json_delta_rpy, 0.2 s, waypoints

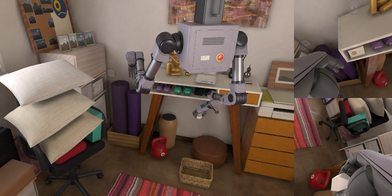R 293 -178 657, 45 -7 -89, 15 99 0, 37, tips 15 20 124, 23 71 125, 5 72 125, -12 42 56, -28 40 51. L 512 316 944, -19 -10 -98, -97 16 18, 96, tips 15 12 123, 26 -105 124, 5 -106 125, -16 -106 122, -40 -102 103. Base. Camera -1109 583 1534, 89 -20 -42, -21 -98 1

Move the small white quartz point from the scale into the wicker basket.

{"right": {"position": {"x": 0.0, "y": 0.0, "z": -21.0}, "grip": 0.23, "thumb": {"thumb_x": 1.5, "thumb_y": 15.8, "thumb_z": -3.8}, "index": {"index_x": -0.9, "index_y": -7.6, "index_z": -1.6}, "middle": {"middle_x": 0.0, "middle_y": -9.1, "middle_z": -2.7}, "ring": {"ring_x": 0.2, "ring_y": -0.4, "ring_z": 0.2}, "little": {"little_x": 0.3, "little_y": -0.3, "little_z": 0.7}}, "left": {"position": {"x": 0.0, "y": 0.0, "z": -21.0}}}
